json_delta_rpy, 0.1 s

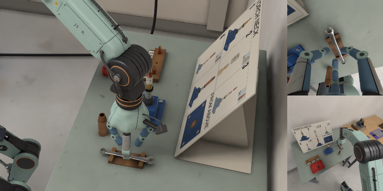R 496 -278 46, 0 0 -100, -89 -45 0, 34, tips 0 -25 146, 22 12 146, -22 13 147. Camera 526 -1018 907, 0 73 -68, 100 3 4

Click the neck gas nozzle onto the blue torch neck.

{"arm": {"position": {"x": -1.2, "y": 1.3, "z": 6.7}, "rotation": {"roll": 0.0, "pitch": 0.1, "yaw": 4.1}}}
